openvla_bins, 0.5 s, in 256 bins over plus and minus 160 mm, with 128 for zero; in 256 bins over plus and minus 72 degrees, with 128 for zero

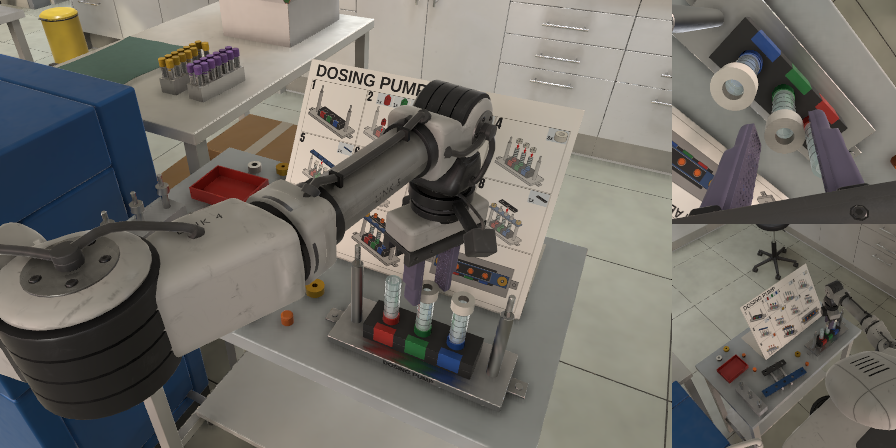R 113 76 655, 1 80 60, -85 32 -42, 37. Base. Camera 579, -1 -79 -61

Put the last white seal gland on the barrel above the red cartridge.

120 100 119 128 128 128 102 128 128 128
